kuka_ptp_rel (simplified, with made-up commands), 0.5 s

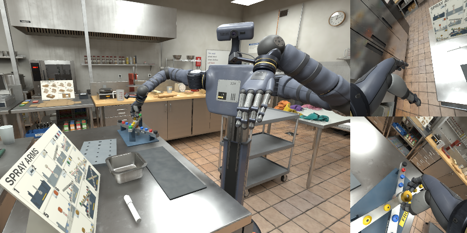R joints 74 113 -94 123 54 -91 124, 237 -605 1039, -1 1 -100, -31 -95 -1, 37, tips 16 21 124, 24 73 125, 6 73 125, -10 42 58, -22 41 52. L joints 81 49 -53 107 63 -97 47, 563 237 1248, 0 0 -100, -100 0 0, 96, tips 15 12 123, 21 -106 124, 4 -106 125, -13 -107 122, -28 -104 102. Torso joints 809. Base. Camera 1100 383 1392, -77 -58 -26, -60 80 1

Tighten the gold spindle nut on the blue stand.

R: PTP_REL {A1 -6.94, A2 15.29, A3 -1.93, A4 1.50, A5 -3.30, A6 45.89, A7 -48.86}
R: GRIP(39.7)
R: SET_thumb({thumb_x -1.0, thumb_y -0.3, thumb_z 0.0})
R: SET_middle({middle_x 0.0, middle_y 1.1, middle_z 0.0})
R: SET_ring({ring_x 0.1, ring_y -0.4, ring_z 5.1})
R: SET_little({little_x 0.5, little_y -1.1, little_z 4.8})
L: PTP_REL {A1 0.01, A2 -0.02, A3 -0.01, A4 -0.07, A5 -0.01, A6 0.01, A7 -0.04}
